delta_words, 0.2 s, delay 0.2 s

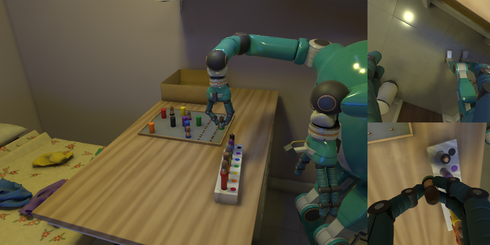R 118 472 965, 6 100 -2, 90 -7 -44, 9, tips 0 -13 144, 12 13 146, -12 13 146. L 290 456 544, 0 100 0, -8 0 100, 126, tips 0 75 145, 12 -74 147, -12 -74 147. Camera 1411, -2 44 90, 100 4 0

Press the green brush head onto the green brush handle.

R right 13 up 17 near 98 tipnear 1 ccw 2 close 9t500531481i500473486m500474486 L right 0
